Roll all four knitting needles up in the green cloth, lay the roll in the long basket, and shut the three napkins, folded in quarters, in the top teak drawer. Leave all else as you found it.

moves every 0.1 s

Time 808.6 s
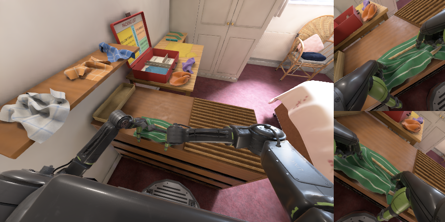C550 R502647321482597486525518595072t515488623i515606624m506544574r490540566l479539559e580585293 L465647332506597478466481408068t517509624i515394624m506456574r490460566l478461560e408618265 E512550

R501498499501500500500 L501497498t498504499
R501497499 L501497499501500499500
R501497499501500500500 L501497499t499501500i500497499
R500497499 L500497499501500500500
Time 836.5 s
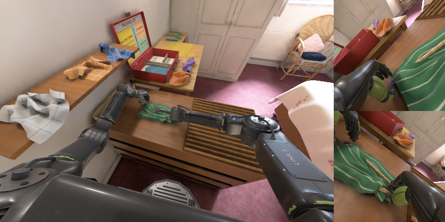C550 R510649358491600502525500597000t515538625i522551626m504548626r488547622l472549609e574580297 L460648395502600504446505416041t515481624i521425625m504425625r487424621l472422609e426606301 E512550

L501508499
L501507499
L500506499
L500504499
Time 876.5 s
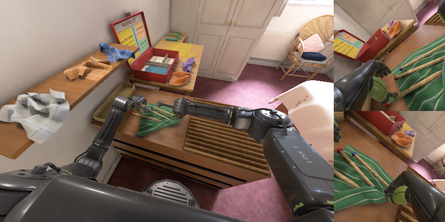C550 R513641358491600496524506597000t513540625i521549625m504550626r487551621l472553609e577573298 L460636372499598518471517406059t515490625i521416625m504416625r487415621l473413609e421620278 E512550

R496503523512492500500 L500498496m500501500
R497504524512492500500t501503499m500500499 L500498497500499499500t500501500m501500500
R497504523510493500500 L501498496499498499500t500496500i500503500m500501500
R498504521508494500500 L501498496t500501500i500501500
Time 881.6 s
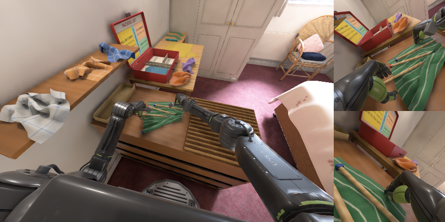C550 R517653399483593533493466594000t513544625i521550625m504550625r487547621l472549609e558585297 L465635358510599509495509401049t515485624i521421625m504421625r488420622l473418609e428625270 E512550

L521502492500493498500
L522502491500492498500e514504498
L523502491499492497500e507502502
L523502492499493497500e504500504
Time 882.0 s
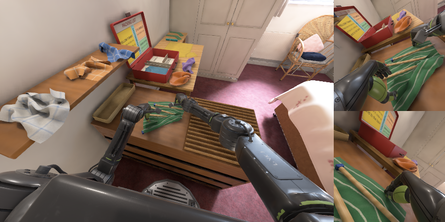C550 R517653399483593533493465594000t513544625i521550625m504550625r487547621l472549609e558585298 L473636355512599510505509401049t515485624i521421625m504421625r488420622l473418609e434627269 E512550

L522502492499494498500t500499500i500501500m500501500r500501500l500501500e505500503
L521503492499494498500e508501501
L519504492499495498500e507501502
L517504493500496499500e502499504
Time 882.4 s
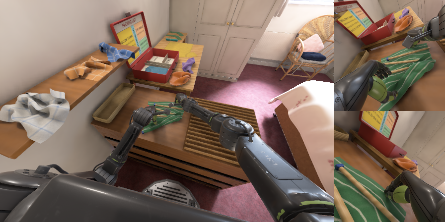C550 R517653399483593533493465594000t513544625i521550625m504550625r487547621l472549609e558585298 L482637352515598509515507401048t515485624i521422625m504422625r488421622l473419609e437627270 E512550

L514504495e501499503
L513505497500499500500e499498505
L513507499t500499500m500501500r500501500l500501500e497497508
L512509502e500498506
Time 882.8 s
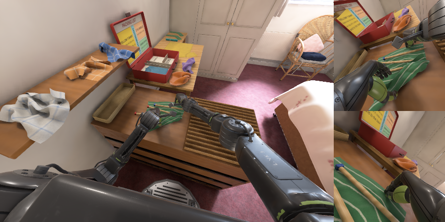C550 R517653399483593533493465594000t513544625i521550625m504550626r487547621l472549609e558585298 L489640350515598510519507402047t515484624i521422625m504422625r488421622l473419609e436626272 E512550

L511510503
L509510503i500501500
L507510502
L504510501
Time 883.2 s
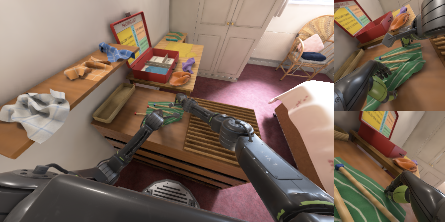C550 R517653399483593533493465594000t513544625i521550625m504550626r487547621l472549609e558585298 L493645352515598510518507402046t515484624i521423625m504423625r488422622l473420609e438626272 E512550

L502510500
L501509499
L500509499
L500508500
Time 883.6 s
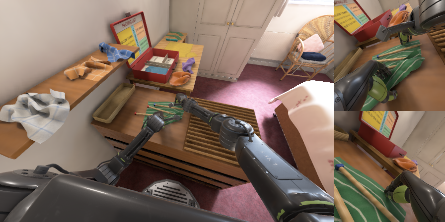C550 R517653399483593533493465594000t513544625i521550625m504550626r487547621l472549609e558585298 L493650352515598510518507402046t515484624i521423625m504423625r488422622l473420609e438627271 E512550

L500506500
L501503499
hold
hold
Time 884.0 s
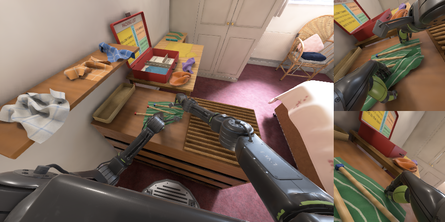C550 R517653399483593533493465594000t513544625i521550625m504550626r487547621l472549609e558585298 L494652352515598510518507402046t515484624i521423625m504423625r488422622l473420609e438627270 E512550

hold
Lt500495500i500505500m500505500r500505500l500505500
hold
Lt500495500i500505500m500505500r500505500l500505500
Lt500496500i500505500m500505500r500505500l500505500
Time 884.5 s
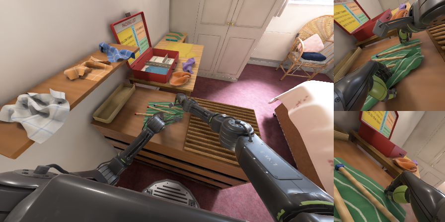C550 R517653399483593533493465594000t513544625i521550625m504550626r487547621l472549609e558585298 L494652352515598510518507402035t515479624i521428625m504428625r488427622l472426609e438627270 E512550

Lt500496500i500505500m500505500r500505500l500505500
Lt500496500i500505500m500505500r500505500l500505500
Lt500496500i500505500m500505500r500505500l500505500
Lt500495500i500505500m500505500r500505500l500505500
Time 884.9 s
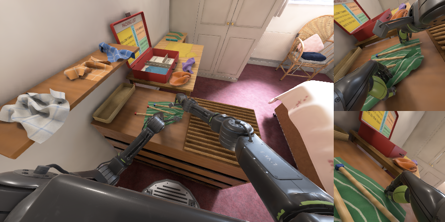C550 R517653399483593533493465594000t513544625i521550625m504550626r487547621l472549609e558585298 L494652352515598510518507402024t515474625i521435625m504435626r488434622l472433609e438627270 E512550

Lt500495500i500505500m500506500r500505500l500505500
Lt500495500i500505500m500506500r500505500l500505500
Lt500495500i500505500m500506500r500505500l500505500
Lt500495500i500506500m500506500r500505500l500505500
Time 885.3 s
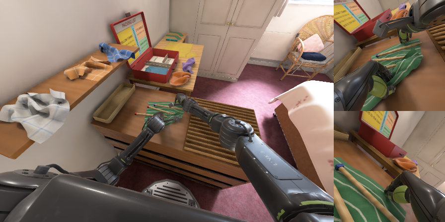C550 R517653399483593533493465594000t513544625i521550625m504550625r487547621l472549609e558585298 L494652352515598510518507402012t515469625i521440626m504442626r488440622l472439609e438627270 E512550

Lt500494500i500506500m500506500r500505500l500505500
Lt499493499i500507499m500506499r500505500l500505500
Li500509499m500507499r500505500l501505500
Lt500496499i500504499m500507499r500505500l501506500
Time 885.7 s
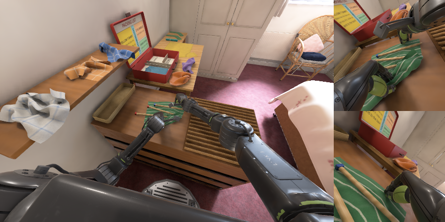C550 R517653399483593533493465594000t513544625i521550625m504550625r487547621l472549609e558585298 L493651352516598510518507402009t515469626i522443627m504446627r488446622l472446609e438627270 E512550

Lt500494498i499505498m500503498r500506500l500506500
Lt500486497i499509497m500505498r500506500
Lt500484496i499508497m500504498
hold
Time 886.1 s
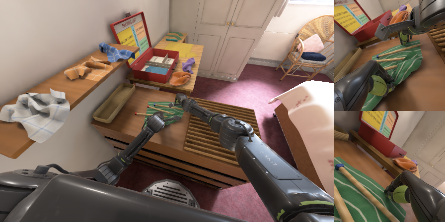C550 R517653399483593533493465594000t513544625i521550625m504550626r487547621l472549609e558585298 L494650352516598511518508402000t516465625i521451625m504449625r488453622l472451609e438627271 E512550

hold
hold
hold
hold
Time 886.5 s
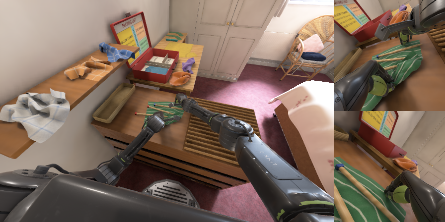C550 R517653399483593533493465594000t513544625i521550625m504550626r487547621l472549609e558585298 L494650352516598511518508402000t515465625i521451625m503449625r488453622l472451609e438627271 E512550

hold
hold
hold
hold
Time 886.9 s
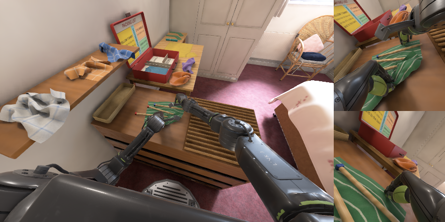C550 R517653399483593533493465594000t513544625i521550625m504550626r487547621l472549609e557585298 L494650352516598511518508402000t515464625i521451625m503449625r488453622l472451609e438627271 E512550

hold
hold
hold
Lm501503499
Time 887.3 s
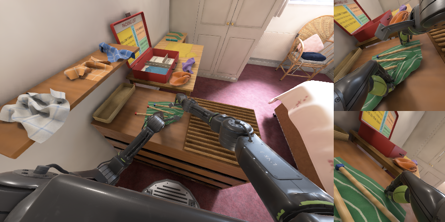C550 R517653399483593533493465594000t513544625i521550625m504550626r487547621l472549609e558585298 L494650352516598511518508402000t515464625i521451625m503449625r488453622l472451609e438627271 E512550

hold
hold
hold
hold
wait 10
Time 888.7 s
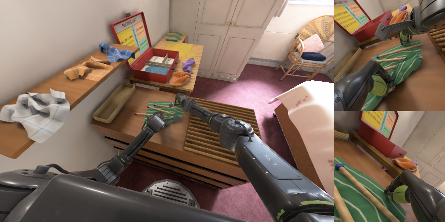C550 R517653399483593533493465594000t513544625i521550625m504550626r487547621l472549609e558585298 L494650352516598511518508402000t515464625i521451625m504449626r488453622l472451609e438627271 E512550

hold
hold
hold
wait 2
L501501497
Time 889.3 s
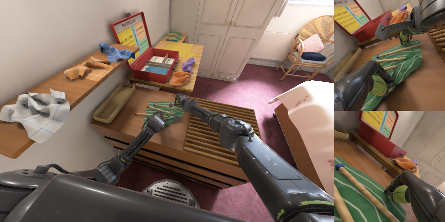C550 R517653399483593533493465594000t513544625i521550625m504550626r487547621l472549609e558585298 L493650352516598511518508402000t515464625i521451625m504449626r488453622l472451609e438627271 E512550

L501498496499501501500
L502494496499502501500
L502490497t500488497i500504499
L502488497500502501500
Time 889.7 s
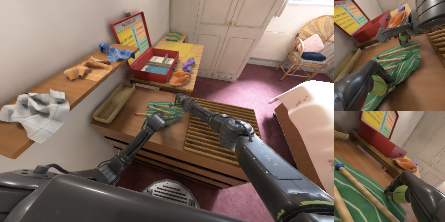C550 R517653399483593533493466594000t513544625i521550625m504550626r487547621l472549609e558585298 L494647351515598509516507402000t515463625i521450626m504451625r488453622l472451609e438626271 E512550

L502490496t500490497
L502493495500502501500
L502494493501503501500
L501495491501504501500
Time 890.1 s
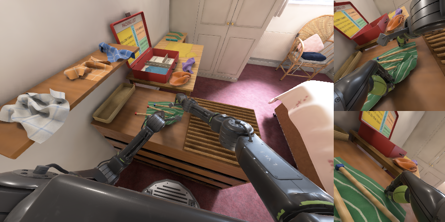C550 R517653399483593533493465594000t513544625i521550625m504550626r487547621l472549609e558585297 L495645348514599509512508401000t515463625i521449626m504450625r488453622l472451609e438626272 E512550

L501496489501505501500
L501497488501505502500
L501497486500505502500
L501497486500505502500e491500497
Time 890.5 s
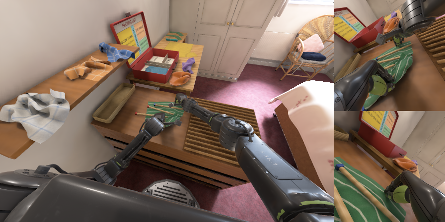C550 R517653399483593533493465594000t513544625i521550625m504550626r487547621l472549609e558585298 L495644343512599509504509400000t515463625i521449626m504450625r488453622l472451609e435627269 E512550

L501497487501505501500e490499497
L501498487501505501500
L501499487501505501500
L501499489501504502500
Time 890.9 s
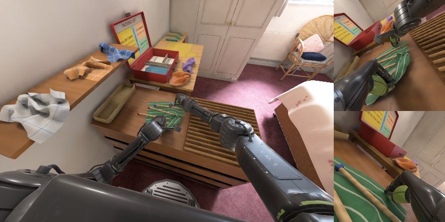C550 R517653399483593533493465594000t513544625i521550625m504550626r487547621l472549609e558585298 L495643338511599510497510401000t515463625i521449626m504450625r488453622l472451609e431626267 E512550

L501500489501503502500
L501501489501503501500
L500502489501503501500
L499502489501503501500
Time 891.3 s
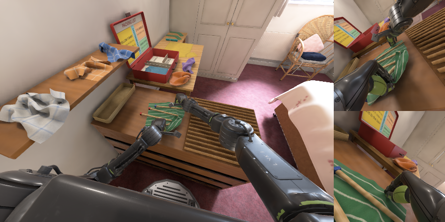C550 R517653399483593533493465594000t513544625i521550625m504550626r487547621l472549609e558585298 L495644334509599511492512401000t515463625i521449626m504450625r488453622l472451609e429627265 E512550

L500502489501503501500
L501502490501503501500
L500502492501503501500t501490498m500503499
L500502493t501489497i499507498
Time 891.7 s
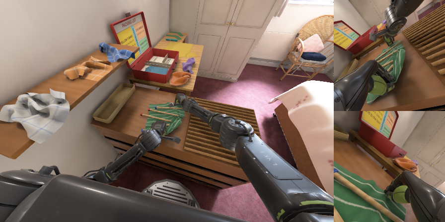C550 R517653399483593533493466594000t513544625i521550625m504550625r487547621l472549609e558585298 L495645330508599512488513402000t515462625i521448626m504450626r488453622l472451609e426626262 E512550

L500501494501501500500t501488496i499508497m500504498
Lt501486495i499510496m500505497
Lt502485494i499510496
L500499498t502483494i499511496m501505498
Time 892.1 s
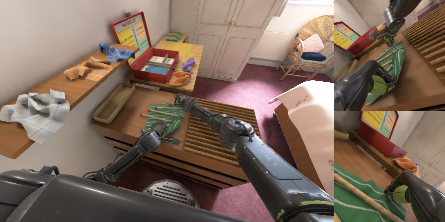C550 R517653399483593533493466594000t513544625i521550625m504550625r487547621l472549609e558585298 L495646329509599513487514402000t515462625i521449626m503450625r488453622l472451609e426626261 E512550

hold
hold
hold
hold
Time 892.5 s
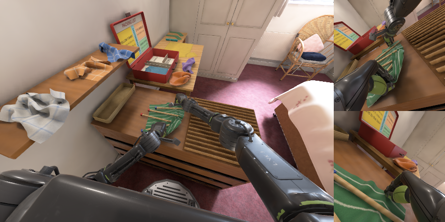C550 R517653399483593533493466594000t513544625i521550625m504550625r487547621l472549609e558585298 L495646329509599513487514402000t515462625i522449626m504450626r488453622l472451609e426626261 E512550

hold
R502497499 L499500500499501500500
R502494498499501500500t502509497i499494498m500498499r500502500l500502500 L498500502499501499500
R502490499498501501500t502498499i500504500m500506500r500508501l500507501 L497499503500502499500m500505498
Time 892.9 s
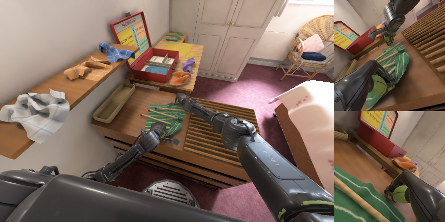C550 R518651398483593532494467594000t513543625i521550625m504550626r487548621l472550609e559584298 L494646330510599512486513402000t515462625i522449626m504451626r488453622l472451609e425626261 E512550

R500487498498501501500t502496500i500505500m500505500l500508500 L497499503500502498500t501487496i498508497m500504498
R501486498t502487500i501513501m500510501r500515501l500515500 L497499504500502498500t500491498i498506498m500503499
R501487497498502501500t502496500i500503499m500503500r500504500l500505500 L497499503500502499500
R501489495497502501500t501490500i500512499m500510500r500510499l500509500 L497499501500502499500t501490497
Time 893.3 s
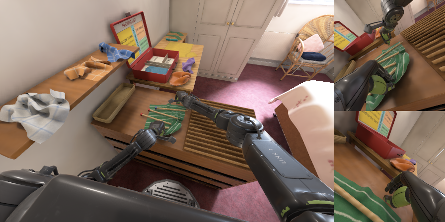C550 R518646398483594529496470595008t515535625i521556625m504558626r487560622l472562609e563581299 L493646331512599512483514402000t515462625i521449626m504451626r488453622l472451609e422625262 E512550

R501490492497502501500t500498499i500505499m500503499r500502499l501501500 L496499500500501499500
R501490488497503500500t500492500i500511500m500509500r500508500l501508500 L496499500500502498500
R500491485497503500500t500496500i500504500m500504500r500503500l500504500 L497498500
R500491482497503500500t500493500i500506500m500506500r500506500l500506500 L496499500500502499500
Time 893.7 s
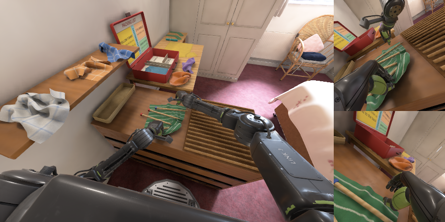C550 R518643392484595526500474596024t515527624i521566625m504567625r487567622l472569609e570579298 L491646332515598511481514403000t515462625i521449626m504451626r488453622l472451609e419624261 E512550

R500491479496503500500t500495500i500504500m500504500r500504500l500504500 L496499500500502499500
R500491477495503500500t500495500i500505500m500505500r500505500l500505500 L496499500500502499500
R499491475495504500500t500495500i500505500m500504500r500504500l500505500 L496499500500502499500
R499492474495504500500m500503500r500503500 L497499500499502499500
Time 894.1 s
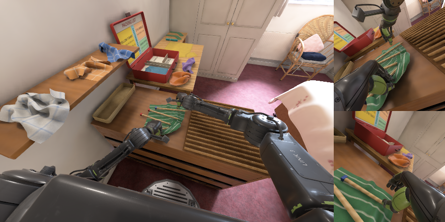C550 R518639382485597521506480598037t515521624i521573625m504573625r487573622l472576609e577578297 L489646332517598510478514403000t515462625i521449626m504451626r488453622l472451609e415622261 E512550

R499492473495504500500t500496500i500504500m500504500r500504500l500504500 L497499500500502499500
R500493473495504500500 L496499500500502499500
R500493474495503500500t500496500i500504500m501504500r500504500l500503500 L496499499500502499500
R499494475495503500500 L497499499
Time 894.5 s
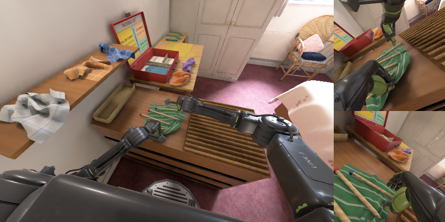C550 R518636371486598515511487598045t515517624i521577625m504577625r487577622l472579610e583578295 L488646332518598509476514404000t515462625i521449626m504451626r488453622l472451609e412621262 E512550

R499494477496503500500t500496500i500503500m500503500r500504500l500503500 L498499499500501499500
R499495479496503500500 L498499500500502499500
R500496481497503500500t500496500i500503500m500504500r500503500l500504500e504496500 L498499500
R500496485497502499500m500503500 L498499500
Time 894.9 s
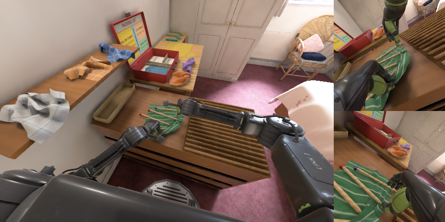C550 R517635362487599511516491598053t515513624i521580625m504581625r487581622l472584610e586577294 L487646333520598509474514404000t515462625i521449626m504451626r488453622l472451609e410620262 E512550

R500496489 L499499499500501499500
R500497494499500500500
hold
L500499499
R500499499
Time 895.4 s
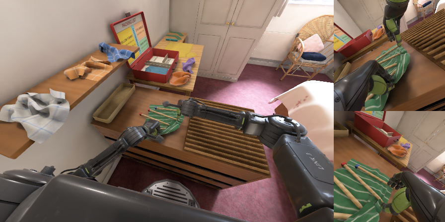C550 R517634360487599509516493598055t514512624i521581625m504582625r487582622l472585610e587576294 L487646333521597509473514405000t514462625i521449626m504451626r488453622l472451609e409620261 E512550

hold
hold
hold
hold
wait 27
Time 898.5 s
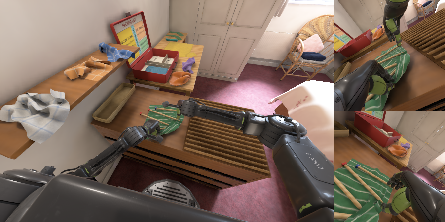C550 R517634360487599509516493598055t514512624i521581625m504582625r487582622l472585610e587576294 L487646332521597509473514405000t514462625i521449626m504451626r488453622l472451609e409620261 E512550

hold
hold
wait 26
R499499499498498499500t501501500m500499500l500499500
R498500499496495498500t501502500i500499500r500499500l500498500
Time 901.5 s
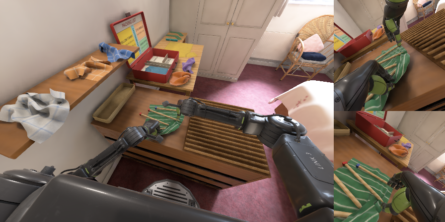C550 R517634360488599507514495599054t515512624i521581625m504582625r487582622l472584610e586576294 L487646332521597509473514405000t514462625i521449626m504451626r488453622l472451609e409620261 E512550

R497500499495492498500t501506500i500497500m500498500
R496501498494491497500t500501500i499500500m500499500r500498500l500499500
R495501498493490496500t500505500i500497500m500498500
R495500498493489496500t499500500i500499500m500499500r500498500l500498500
